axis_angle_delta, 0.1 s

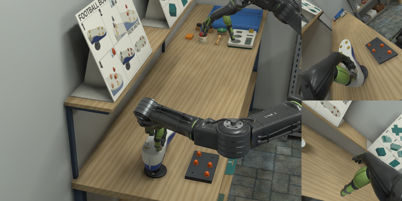R 469 -213 361, 0 0 -100, 100 0 0, 96, tips 15 -12 123, 21 106 124, 4 106 125, -13 107 122, -28 104 102. L 517 301 142, 0 1 -100, -15 99 1, 14, tips 16 -32 124, 24 -61 125, 6 -61 125, -10 -43 56, -22 -42 51. Base. Camera 21 1531 1074, 34 -80 -49, -92 -39 0

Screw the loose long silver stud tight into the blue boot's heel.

right position: -0.1 0.0 0.0
left position: -0.1 0.0 0.0; rotation: -0.02 -0.01 1.00 24.5; gripper: 1.5; thumb: 0.0 0.0 0.0; index: 0.0 0.0 0.0; middle: 0.0 0.0 0.0; ring: 0.0 0.1 0.1; little: 0.0 0.0 0.0
